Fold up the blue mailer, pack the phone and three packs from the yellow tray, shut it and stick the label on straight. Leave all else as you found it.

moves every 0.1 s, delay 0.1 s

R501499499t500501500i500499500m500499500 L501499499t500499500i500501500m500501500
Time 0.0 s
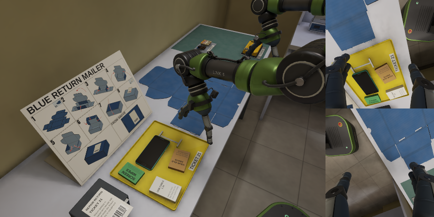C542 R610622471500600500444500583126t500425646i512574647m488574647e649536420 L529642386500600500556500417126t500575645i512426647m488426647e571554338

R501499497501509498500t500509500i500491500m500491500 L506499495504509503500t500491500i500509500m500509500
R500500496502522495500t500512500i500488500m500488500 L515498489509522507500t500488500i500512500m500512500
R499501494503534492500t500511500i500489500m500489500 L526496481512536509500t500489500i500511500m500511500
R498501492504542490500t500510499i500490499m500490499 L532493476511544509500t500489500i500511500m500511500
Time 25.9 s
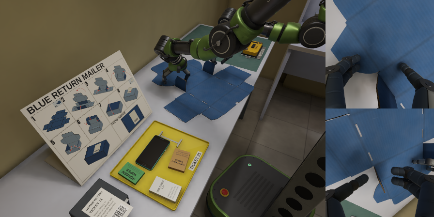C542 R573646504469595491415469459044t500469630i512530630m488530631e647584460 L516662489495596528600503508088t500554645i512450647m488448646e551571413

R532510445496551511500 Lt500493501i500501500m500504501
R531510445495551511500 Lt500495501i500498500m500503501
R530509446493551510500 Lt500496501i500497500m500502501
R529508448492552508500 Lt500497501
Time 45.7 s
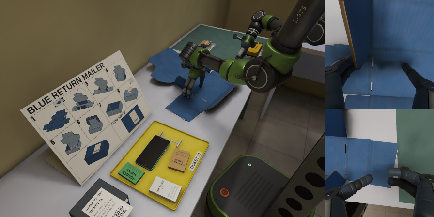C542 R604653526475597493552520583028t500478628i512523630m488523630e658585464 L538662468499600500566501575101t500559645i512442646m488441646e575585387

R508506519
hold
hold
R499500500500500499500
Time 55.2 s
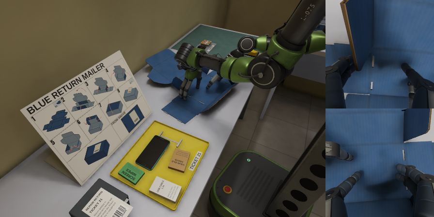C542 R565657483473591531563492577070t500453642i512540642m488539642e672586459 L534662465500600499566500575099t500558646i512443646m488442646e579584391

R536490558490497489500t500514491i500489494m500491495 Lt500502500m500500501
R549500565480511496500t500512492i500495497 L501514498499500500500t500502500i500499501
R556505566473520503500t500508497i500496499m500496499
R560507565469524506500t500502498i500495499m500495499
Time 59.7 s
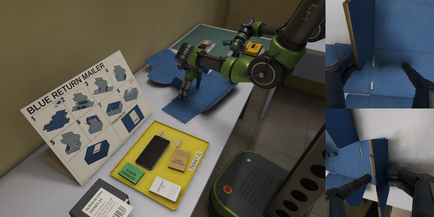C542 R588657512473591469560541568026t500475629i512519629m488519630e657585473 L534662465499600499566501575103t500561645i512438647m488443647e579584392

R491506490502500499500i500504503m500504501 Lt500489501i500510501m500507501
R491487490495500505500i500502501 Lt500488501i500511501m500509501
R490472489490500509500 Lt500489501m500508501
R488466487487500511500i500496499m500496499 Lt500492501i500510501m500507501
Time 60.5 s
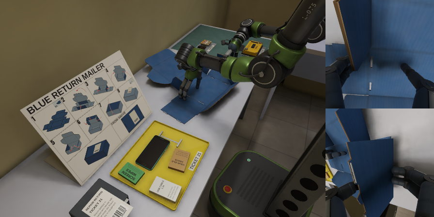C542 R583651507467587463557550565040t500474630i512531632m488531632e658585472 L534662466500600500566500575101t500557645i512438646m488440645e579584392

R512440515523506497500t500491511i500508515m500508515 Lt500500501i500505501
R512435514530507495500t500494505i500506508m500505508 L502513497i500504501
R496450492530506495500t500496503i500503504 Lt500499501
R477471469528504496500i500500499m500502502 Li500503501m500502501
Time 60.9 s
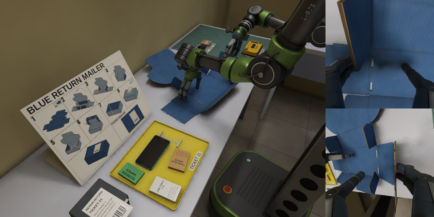C542 R585635510466592481561538570070t500458644i512545649m488545649e663586462 L534662465500600500566500575101t500558645i512440645m488441645e579584392

R461490451524502497500i500497497m500499499
R453500443522501497500m500498497 Lt500500501
R450505440521501497500
R451510440520501498500i500500499 Lm500501501
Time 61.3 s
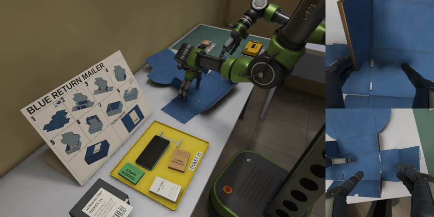C542 R576628499470595509565513575073t500455646i512544648m488545649e672586455 L534662465500600500566500575101t500558645i512440646m488441645e579584392

R457522448517501499500m500500499
R466537458513500500500
R478554474508500500500 Li500503501
R489567486
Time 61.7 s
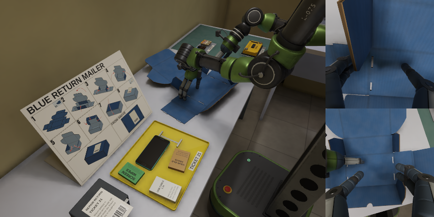C542 R563633482473592529566496575072t500455646i512543647m488544647e673586459 L534662465500600500566500575101t500558645i512440646m488441645e579584392

R496571495
R499569499
R500557501
R500544501 L502512498
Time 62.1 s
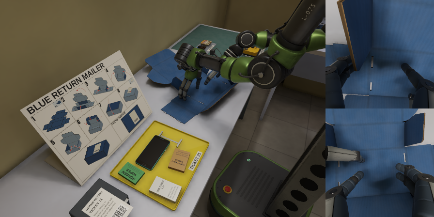C542 R560653479473591532566493575072t500455646i512544647m488544647e670586460 L534662465500600500566500575101t500558645i512440646m488441645e579584392

R500527501 L502507498t500502500i500501501m500500501
L502499498t500504500i500499501m500498501
L502486498t500506500i500497501m500496501
Rm500498501 L501475498t500506500
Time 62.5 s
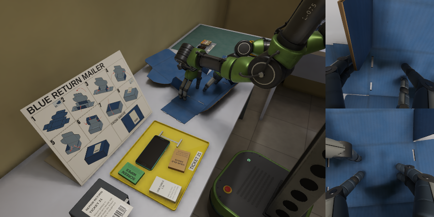C542 R559661479471590532566495575071t500456645i512544647m488546646e668586460 L534662465499600500566500575102t500559645i512440646m488441646e579584392

Rm500497501 L500474500
Rt500497501 L500483500t500501500
Rm500496501
hold
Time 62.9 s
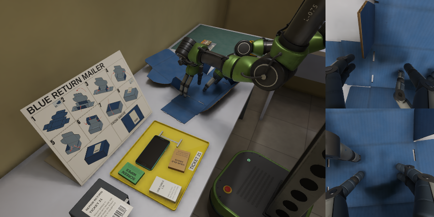C542 R559661479471590531566495575071t500456645i512544647m488546646e668586460 L534656465499600499566501575111t500565645i512437647m488437646e581585390

Rt500497501
Rm500495502
R503513501t500496501
R503510501
R504508502m500495502 L502501503
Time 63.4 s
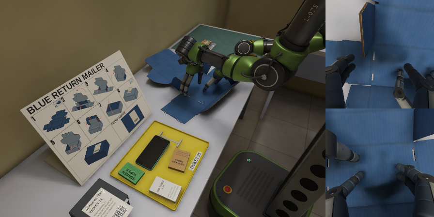C542 R560661479471590531566495575071t500456645i512544647m488545646e668586460 L534655465499600499566501575111t500564645i512437647m488437646e581585390

R508508505m500495502 L506501507
R511508507 L511500510
R513509509 L514500512
R515509510i500499500m500500501 L514500511500501500500
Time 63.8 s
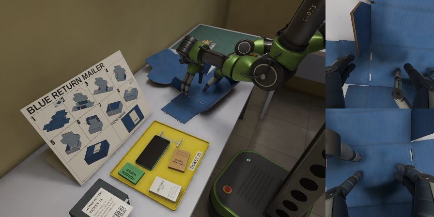C542 R561661480472591532566494575074t500450646i512544647m488539647e669586460 L536655466500600499566501575111t500564645i512437647m488437646e581585390

R516509510500501499500t500510500i500494500m500499500
R516509509t500520498i500488499m500497499 L505500504
R512509506t500529496i500482497m500493498
R508511503t500524497i500487498m500496500
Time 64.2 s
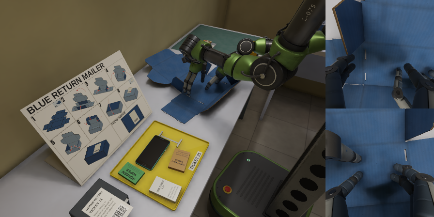C542 R564661483471590532566495575058t500457645i512536646m488529645e671586459 L539655469500600499567501574111t500564645i512437647m488437646e581585391

R505513500t500510499i500498500m500504502
R504513498t500495501i500507501m500509503
Rt500490503i500510502m500512504
Rt500487503i500509501m500514504
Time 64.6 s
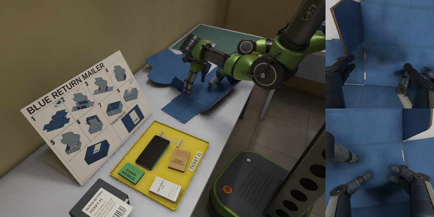C542 R564662484472590533567493574037t500475642i512532646m488526642e672586459 L539655469500600499567501574111t500564645i512437647m488437646e581585391

Rt500485503i500507501m500515504
Rt500484503i500505500m500515504
Rt500484503i500504500m500516504
Rt500484503
Rt500484503i500502500m500516504
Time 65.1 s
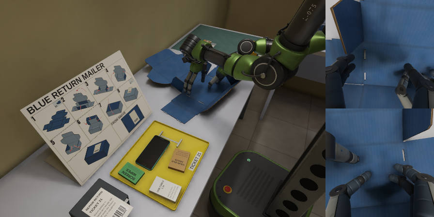C542 R564662484472590533567494574044t500473643i512541647m488526643e672586459 L539655469500600499567501574111t500564645i512437647m488437646e581585391

Rt500484502i500502500
Rt500484502m500516504
L500500500
Rm500517504
Rt500486502
hold
Ri500501500
L501500498502499499500t500495500i500504500m500505500
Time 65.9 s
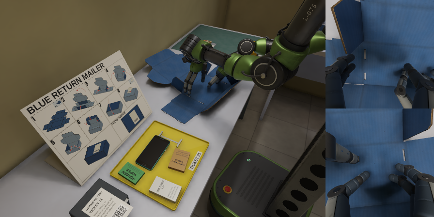C542 R564662483471590532567494574049t500469643i512543647m488527643e672586459 L539655469500600499567501574111t500564645i512437647m488437646e581585391

L502497490514498493500t500488500i500512500m500513500
L504492481527498487500t500488500i500512500
L507488472538498482500t500488500i500512500m500512500
L510484466543499481500t500488497i500512498m500512496
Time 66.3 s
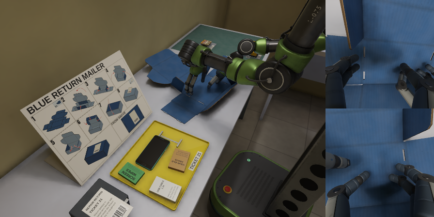C542 R564662483471590532567495574049t500469643i512543646m488527643e672586459 L540654466508599515565484574089t500553645i512447647m488448646e584585386

L516479460545504483500t500488493i500512494m500512492
L524476456543509489500t500487488i500513489m500514487
L533477458533518504500t500487487i500513486m500512488
L541482464520524519500t500488490i500511489m500511491
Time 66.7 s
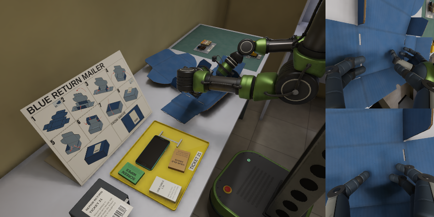C542 R564662483471590532567494574049t500469643i512543646m488527643e672586459 L546647454525579557562442553057t500538637i512463639m488465637e593586377

L542489475508527533500t500489495i500510494m500510496
L541495484501527539500t500498500i500501500m500501500
L536499491497526542500t500495498i500504499m500504499
L531502495496525543500t500496500i500503500m500503500
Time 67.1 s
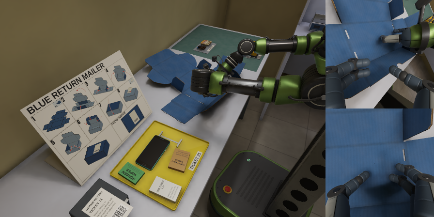C542 R564662483471590532567495574050t500468643i512543646m488527643e672586459 L559644446515579559589464526038t500528630i512473631m488473631e607584370

L527504498495525543500t500494497i500504498m500504498
L525506500496525543500t500489495i500508497m500508497
L522506502496526543500t500498499i500502499m500502499
L520507503496526543500t500495498i500505499m500504499
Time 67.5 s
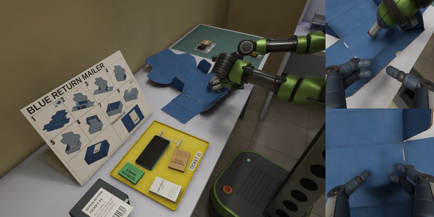C542 R564662483471590532567495574050t500468643i512543646m488527643e672586459 L568645445491584554599510501023t500519627i512478629m488479629e614581357

L518507503496526543500t500505503i500499502m500498502
L516507504496527542500
L514506504496527542500
L511507505496526540500t500501501i500500501m500500501
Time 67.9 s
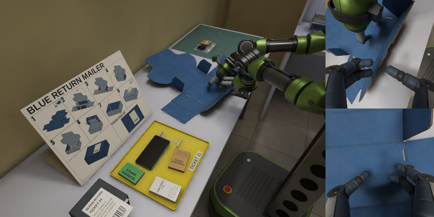C542 R564662483471590532567495574050t500468644i512543646m488527643e672586459 L573648446468577555580553472026t500522629i512479630m488479630e607578342

L504512508498519529500
L496517512499511517500
L489522515
L486523514t500496500i500505499m500504499
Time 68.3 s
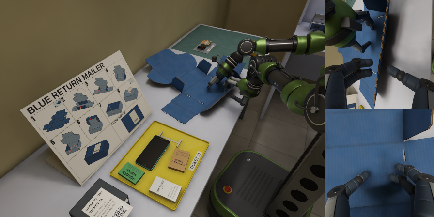C542 R564662483471590533567494574050t500468644i512543646m488527643e672586459 L574651448457567561553573457026t500522629i512479631m488479631e594578339

L489518511t500495500i500506499m500505499
Lt500495500m500505500
Lt500495500i500505500m500505500
Lt500495500i500505500m500505500
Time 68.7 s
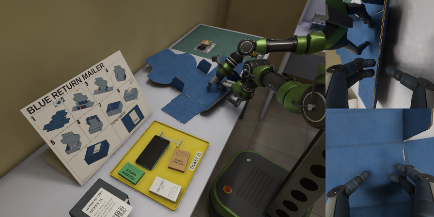C542 R564662483471590532567495574050t500468644i512543646m488527643e672586459 L571656452457567561552573457017t500517629i512484630m488483630e596580344

Lt500495500i500505500m500505500
Lt500495500i500505500m500505500
Lt500495500i500505500m500505500
Lt500495500i500499500m500505500
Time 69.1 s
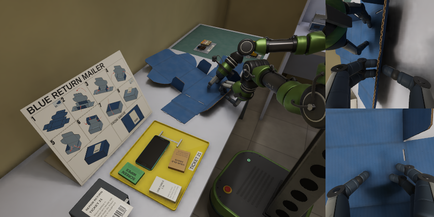C542 R564662483471590532567495574050t500468644i512543646m488527643e672586459 L570657452457567561553573457005t500511629i512489631m488489631e596580345

Lt500495500i500498500m500505500
R505512499 Lt500500499i500501500m500501500
R505507499t500486502i500502500m500517503 Lt500495496i500506498m500504497
R505500499t500484502i500504500m500518503 L500501501t500490492i500511495m500509494
R504494499t500484502i500505500m500519503 L504501504t500486489i500512493m500512492
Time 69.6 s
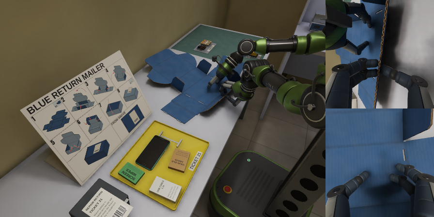C542 R564662483471590532567494574052t500467644i512543647m488529644e672586459 L571657452457567561553573457000t500508629i512491630m488491631e596580344

R503490500t500491501i500499500m500511502 L510500508
R500491498t500495500 L514500511t500488491i500511494
R499494497t500501500m500499500 L515500511t500488492m500511494
R499504496 L512500509
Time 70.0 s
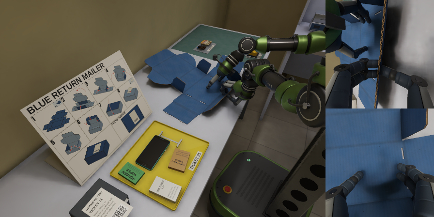C542 R565660483473591532566494574074t500454646i512545647m488545647e673586459 L572657453457567561553573457000t500507627i512492629m488493629e594580346

R499511498
R500516499
R500517499 Lt500491494i500509495m500508496
R502516500 Lt500497498i500503499m500503499
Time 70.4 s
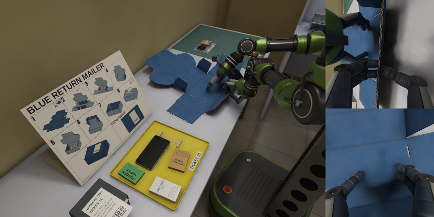C542 R564661482472591532566494575072t500455645i512544647m488544647e672586459 L575657456457567561553573457000t500507627i512492630m488493629e592581347

Lt500501500i500499500m500499500
R503515501t500497501m500498501 Lt500502500i500498500m500498500
Rm500497501 Lt500503499i500497499m500497499
Rt500496501 Lt500504499i500496499m500496499
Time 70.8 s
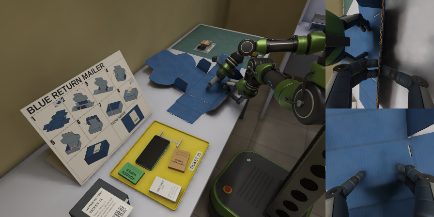C542 R564661482471590532566495575071t500457645i512544647m488546646e672586459 L576657456457567561553573457001t500509628i512490631m488491630e592581348

Rm500496501 Lt500512501i500489500m500489501
Rt500495501
Rm500496502 Lm500492501
Rt500495501m500495502
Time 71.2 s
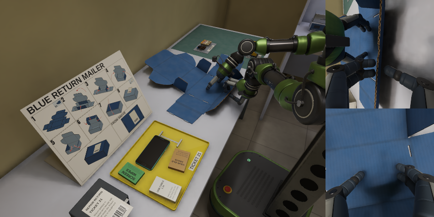C542 R564661482471590532566495575071t500457645i512544647m488546646e672586459 L576657456457567561553573457019t500518628i512482630m488483630e592581348

L500499500t500504501i500497500m500496500
Rt500494501 L504491496
Rm500495502 L510482491
L514474486t500501500
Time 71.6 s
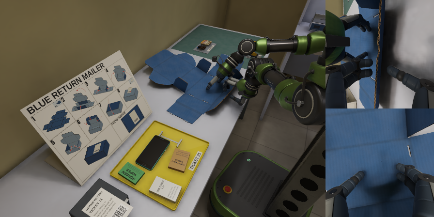C542 R564661482471590532566495575071t500456645i512544647m488545646e672586459 L576656455457567561553573457028t500523629i512478630m488478630e592581347

Rt500494501 L516472485
L511479489
Rt500494501m500495501
Rt500493501 L501496499
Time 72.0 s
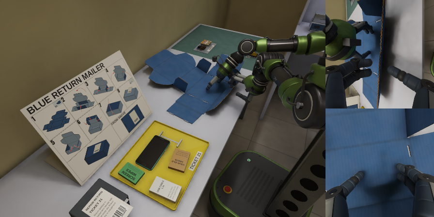C542 R564661482471590532566494575071t500456645i512544647m488545647e672586459 L581648451457567561553573457030t500524630i512477631m488477631e588578341

hold
hold
Rt500493501
Rm500495501
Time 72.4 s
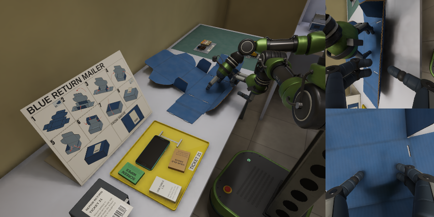C542 R564661482471590532566495575071t500456645i512544647m488544646e672586459 L582647450457567561553573457030t500524630i512477631m488477631e588578341

hold
Rt500492501m500494501 L498501502
hold
hold
L498501501
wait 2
L484504487500493491500t500507500i500493500m500493500
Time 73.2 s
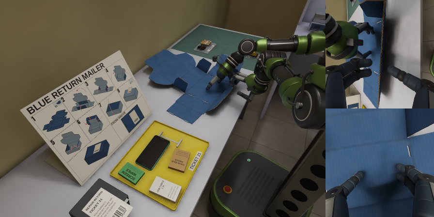C542 R564661482471590532566495575071t500456646i512544647m488544646e672586459 L581647451457567561553573457030t500524630i512477631m488477631e588578341

Rt500491500 L470507474500484484500
L457509462496474487500
L453509457491467496500
L453511458488462500500
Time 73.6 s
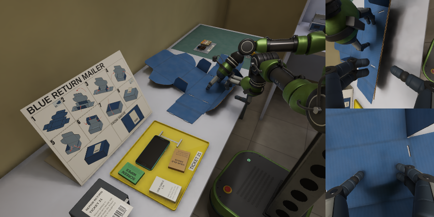C542 R564661482471590532566495575071t500455646i512544647m488544646e672586459 L575649444457572555566566464042t500530630i512471631m488471631e596577337

L455513460490459499500
L460515465496460490500
L467517471502463481500
Rm500494502 L473518478507467472500
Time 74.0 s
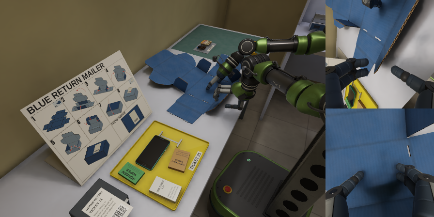C542 R564661482471590532566495575071t500455645i512544647m488544646e672586459 L560652430443578526578561488044t500531630i512470631m488470631e604577339

L478519484511472467500
Rt500491500 L481520489513476463500
L483519493514480462500
Rm500495501 L480512505512486471500
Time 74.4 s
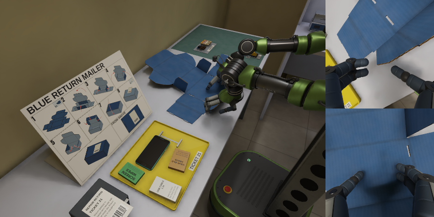C542 R564661482471590532566494575072t500455645i512544647m488544647e672586459 L554659423464592517592532521044t500531630i512470631m488470631e618579354

L476502517509492482500
L472493526509496491500
L470488530511498494500
L472489533514499494500
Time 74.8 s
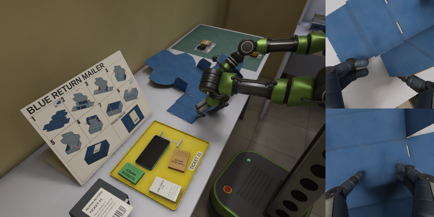C542 R564661482472590532566494575072t500455645i512544647m488544647e672586459 L548661427486596526594504534044t500531630i512470631m488470631e612583367

L475491537516499494500
L486494541514499494500
Rm500496501 L497495542511499495500
Rt500491501 L513494537
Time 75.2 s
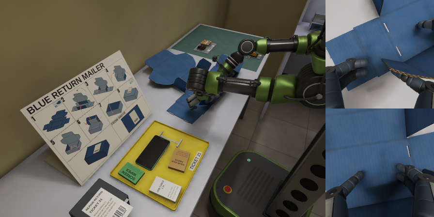C542 R564661482472590532566494575072t500455645i512544647m488544647e672586459 L541658438491591541593493535044t500531630i512470631m488470631e603585373

L526493530502500499500
L537496520498500501500
L543501512496500502500
L543508505495500504500t500501500
